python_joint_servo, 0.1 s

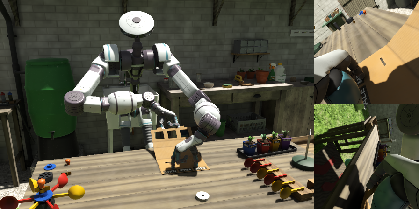R joints 84 33 -94 129 9 -60 10, 556 110 910, 71 -3 -70, 7 100 2, 37, tips 22 19 153, 22 98 155, 8 54 93. L joints 78 18 -46 54 82 -82 -74, 850 87 842, 1 0 -100, 7 100 0, 69, tips 21 3 153, 21 -118 154, 8 -55 93. Torso joints 489. Base. Camera 1944 -346 1502, -93 25 -28, 26 97 -1
right.servo_j([1.470, 0.574, -1.645, 2.247, 0.160, -1.049, 0.174])
right.gripper.move(0.037)
right.move_thumb(0.022, 0.019, 0.153)
right.move_index(0.022, 0.098, 0.155)
right.move_middle(0.008, 0.054, 0.093)
left.servo_j([1.369, 0.320, -0.799, 0.935, 1.423, -1.429, -1.300])
left.gripper.move(0.069)
left.move_thumb(0.021, 0.003, 0.153)
left.move_index(0.021, -0.118, 0.154)
left.move_middle(0.008, -0.055, 0.093)
torso.move(0.489)
base.move(0.000, 0.000, 0.000)

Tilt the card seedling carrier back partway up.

right.servo_j([1.565, 0.581, -1.607, 2.228, 0.297, -1.025, 0.140])
right.gripper.move(0.038)
right.move_thumb(0.021, 0.018, 0.153)
right.move_middle(0.009, 0.054, 0.093)
left.servo_j([1.365, 0.317, -0.795, 0.921, 1.429, -1.424, -1.313])
left.gripper.move(0.066)
left.move_thumb(0.022, 0.001, 0.153)
torso.move(0.488)
